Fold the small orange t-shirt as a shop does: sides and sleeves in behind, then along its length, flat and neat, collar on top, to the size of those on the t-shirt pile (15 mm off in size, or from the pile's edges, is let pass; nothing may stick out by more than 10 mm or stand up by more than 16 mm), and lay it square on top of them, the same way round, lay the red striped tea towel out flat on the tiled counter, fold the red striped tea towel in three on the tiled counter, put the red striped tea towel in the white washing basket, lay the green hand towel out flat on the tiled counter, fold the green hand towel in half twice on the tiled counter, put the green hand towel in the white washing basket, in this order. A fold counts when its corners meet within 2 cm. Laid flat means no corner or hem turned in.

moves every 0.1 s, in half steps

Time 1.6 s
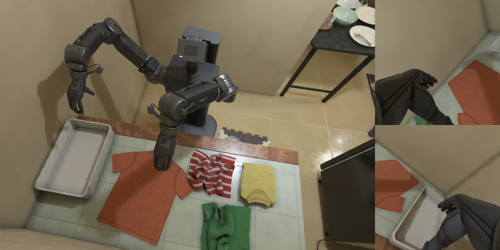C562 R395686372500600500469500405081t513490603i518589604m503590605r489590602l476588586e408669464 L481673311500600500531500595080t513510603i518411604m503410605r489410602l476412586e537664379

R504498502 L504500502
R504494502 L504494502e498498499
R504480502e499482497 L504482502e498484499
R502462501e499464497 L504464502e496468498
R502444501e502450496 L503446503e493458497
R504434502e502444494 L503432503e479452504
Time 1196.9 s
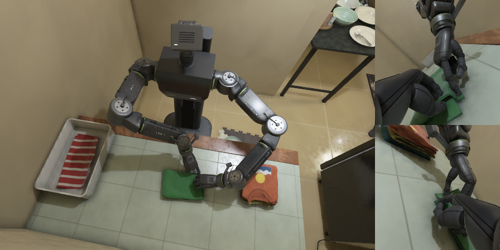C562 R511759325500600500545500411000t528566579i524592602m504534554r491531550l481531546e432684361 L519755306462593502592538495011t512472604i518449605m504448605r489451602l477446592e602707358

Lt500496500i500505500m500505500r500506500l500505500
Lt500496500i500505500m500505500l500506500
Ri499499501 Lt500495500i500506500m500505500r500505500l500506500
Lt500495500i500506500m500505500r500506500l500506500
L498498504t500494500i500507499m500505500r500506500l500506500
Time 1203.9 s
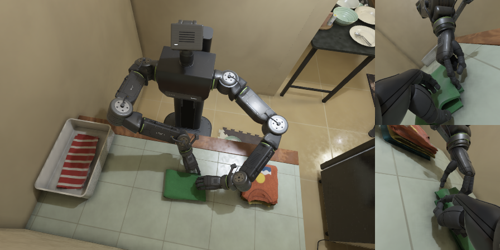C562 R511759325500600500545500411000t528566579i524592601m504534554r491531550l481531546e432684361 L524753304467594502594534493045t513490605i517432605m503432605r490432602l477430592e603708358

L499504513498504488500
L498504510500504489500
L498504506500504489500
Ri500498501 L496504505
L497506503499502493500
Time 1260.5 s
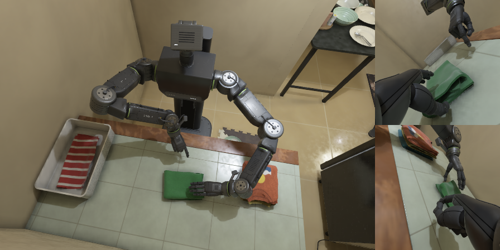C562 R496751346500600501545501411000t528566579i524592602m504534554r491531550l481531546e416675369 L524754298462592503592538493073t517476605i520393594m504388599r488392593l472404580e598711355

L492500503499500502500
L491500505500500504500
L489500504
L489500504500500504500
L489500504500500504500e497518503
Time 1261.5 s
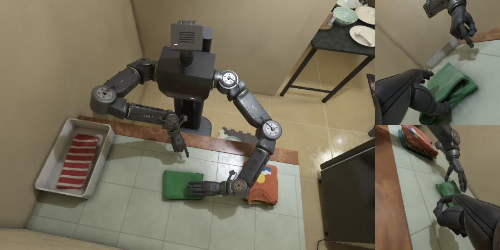C562 R496751346500600501545501411000t528566579i524592602m504534554r491531550l481531546e416675369 L520754298456590503590544493073t517476605i520393594m504388599r488392593l472404580e597714355

L489498504500500504500
L489498504e497514503
L487498505e494516499
L487498505
L487500505
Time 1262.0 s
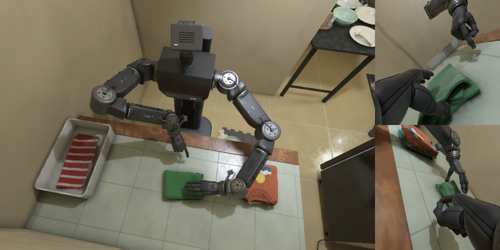C562 R496751346500600501545501411000t528566579i524592602m504534554r491531550l481531546e416675369 L518754299455589503589545493073t517476605i520393594m504388599r488392593l472404580e597716355

L489498504
L489498504
L492498503
hold
L497498503
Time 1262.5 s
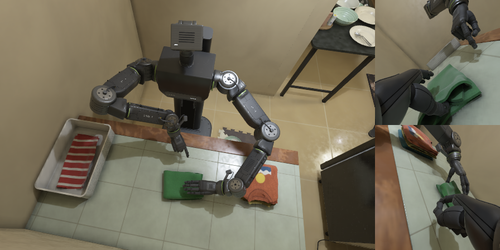C562 R496751346500600501545501411000t528566579i524592602m504534554r491531550l481531546e416675369 L516754299455589503589545493073t517476605i520393594m504388599r488392593l472404580e596717355

hold
hold
R491496501500498500500 L499498502
R486492498500496500500 L502498501
R478490495500492500500 L504498502
R475488492498492499500 L504498502
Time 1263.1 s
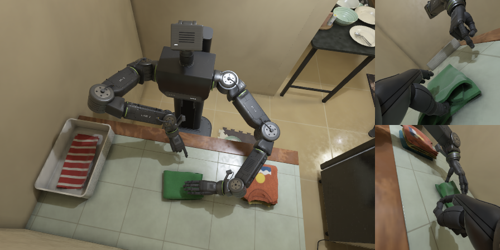C562 R494750346500600501548501412000t528566579i524592602m504534554r491531550l481531546e414674371 L517754299455589503589546493073t517476605i520393594m504388599r488392593l472404580e596717355

R474488489498490499500 L506498502500498500500
R471488486498490499500 L506498501
R470488483500490500500 L506500501
R467488480500490500500 L506500501
R466486477500488500500 L508498501
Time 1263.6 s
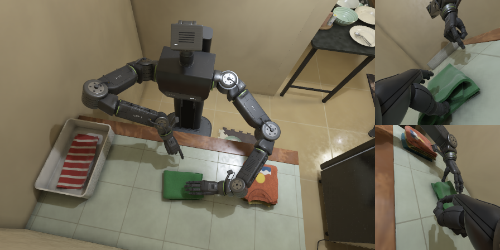C562 R488747342500600500554500416000t528566579i524592602m504534554r491531550l481531546e408673375 L518754299455589503589546494073t517476605i520393594m504388599r488392593l472404580e597717356

R463486473500484500500e474486526 L508498501
R458486467500482500500e476486527 L511498500
R456486461499480502500e476486525 L511498500
R454488456498480499500e480492522 L511498500
R456488451498480499500 L510498502
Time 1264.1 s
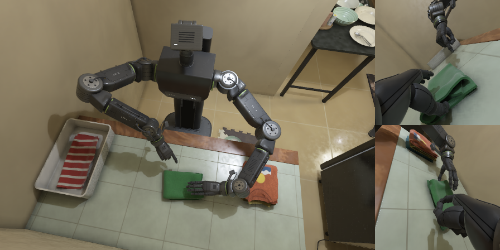C562 R479745334500600500565500424000t528566579i524592602m504534554r491531550l481531546e402671381 L520754298455589503589546494073t517476605i520393594m504388599r488392593l472404580e598717356

R463490445500480500500 L510498502
R469490441499478502500 L510498502499502497500
R473494436499476502500 L510496502500504496500
R475496433501474503500 L511494505500506496500
R475498431501472503500 L510492507500506496500
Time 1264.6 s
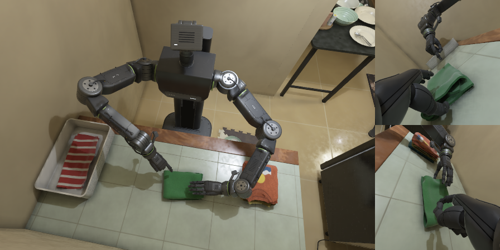C562 R473743320498600501577502436000t528566579i524592602m504534554r491531550l481531546e401675380 L523754299456590504590544492073t517476605i520393594m504388599r488392593l472404580e598716356

R477496431501472503500 L509490508499506493500
R481498438501472503500 L508492512499506493500
R488498442501474503500 L506494516498508495500
R502500444499476502500e538536462 L505496519500508496500
R515500444499478502500e550532459 L503496523500510496500
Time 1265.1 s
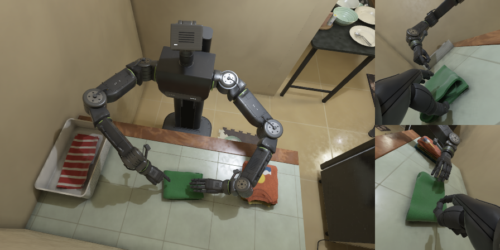C562 R470743308496600502587504451000t528566579i524592602m504534554r491531550l481531546e404685373 L524753301460591505591540487073t517476605i520393594m504388599r488392593l472404580e599715357

R529502443499480502500e563530455 L501498524500510496500
R538502447499480502500e572528455 L498498525500510496500
R542504457499482502500 L498498521499508497500
R545504471499484502500 L497498516501506498500
R544502480 L495498511
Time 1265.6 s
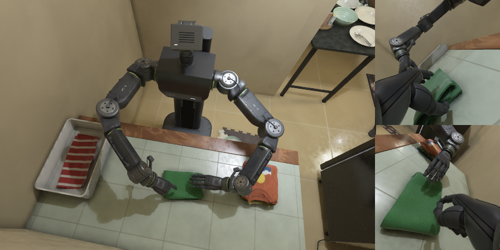C562 R478744297495600502593506464000t528566579i524592602m504534554r491531550l481531546e418690365 L525753305463593507591538482073t517476605i520393594m504388599r488392593l472404580e600714357

R542504488498496499500 L494498508
R541506489 L495498507500502500500
R540508493 L495498507
R539508495 L495498507
R537508496
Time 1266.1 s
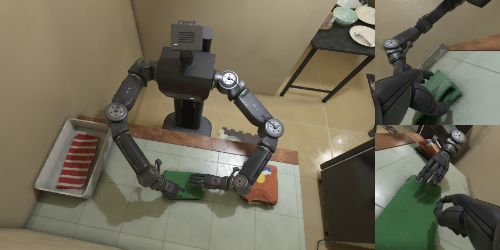C562 R488746294495600502594505465000t528566579i524592602m504534554r491531550l481531546e426693361 L524753306463593508590538480073t517476605i520393594m504388599r488392593l472404580e600714357

R536508498 L496500505
R532508501
R521506502
R510502502 L497498503
hold
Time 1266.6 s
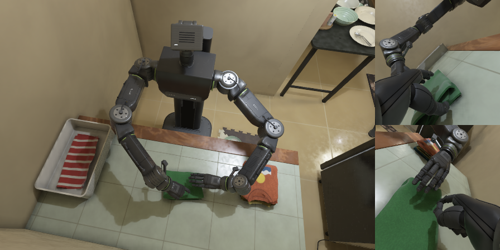C562 R493747293495600502594505465000t528566579i524592602m504534554r491531550l481531546e431694360 L524753306463593508590538481073t517476605i520393594m504388599r488392593l472404580e600714357

hold
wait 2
R498500504
R498504504
R500508504
R501510503
